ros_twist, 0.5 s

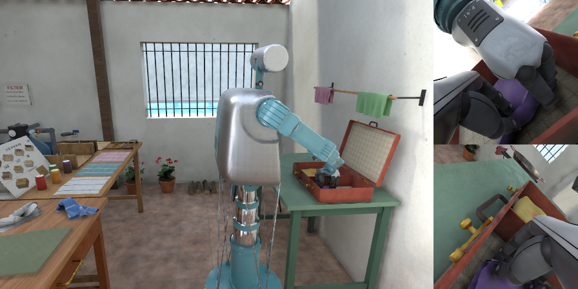R 450 111 36, 1 0 -100, 1 100 0, 4, tips 15 32 125, 22 50 126, 5 52 126. L 524 111 35, -1 0 -100, 1 100 0, 1, tips 16 -33 125, 22 -50 126, 4 -48 126. Base. Camera -269 -1193 682, 9 96 -27, 100 -9 0

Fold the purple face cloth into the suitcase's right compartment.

right_twist: {linear: {x: -0.001, y: 0.004, z: 0.006}, angular: {x: 0.00, y: 0.00, z: 0.00}}
right_gripper: {position: 0.007}
right_thumb: {thumb_x: -0.006, thumb_y: -0.064, thumb_z: 0.024}
right_index: {index_x: 0.005, index_y: 0.063, index_z: 0.022}
right_middle: {middle_x: 0.000, middle_y: 0.043, middle_z: 0.012}
left_twist: {linear: {x: -0.001, y: 0.003, z: 0.004}, angular: {x: 0.00, y: 0.00, z: 0.00}}
left_gripper: {position: 0.005}
left_thumb: {thumb_x: -0.007, thumb_y: 0.065, thumb_z: 0.023}
left_index: {index_x: 0.005, index_y: -0.064, index_z: 0.021}
left_middle: {middle_x: -0.001, middle_y: -0.038, middle_z: 0.006}
cmd_vel: {linear: {x: 0.000, y: 0.000}, angular: {z: 0.000}}
